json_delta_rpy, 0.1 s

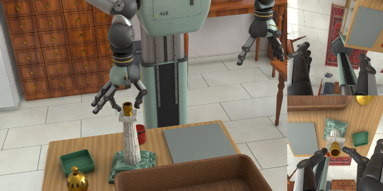R 541 -296 256, -1 -1 -100, -1 -100 1, 40, tips 0 -30 145, 23 102 129, 0 27 146, -23 102 129. L 438 209 299, 0 0 -100, 0 -100 0, 126, tips 0 76 145, 23 -74 147, 0 -74 147, -23 -74 147. Base. Camera 1589 -451 849, -87 17 -47, 23 97 -6

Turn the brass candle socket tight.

{"right": {"position": {"x": 0.4, "y": 0.4, "z": -0.3}, "rotation": {"roll": 0.1, "pitch": -0.1, "yaw": 9.9}, "grip": 0.32}}
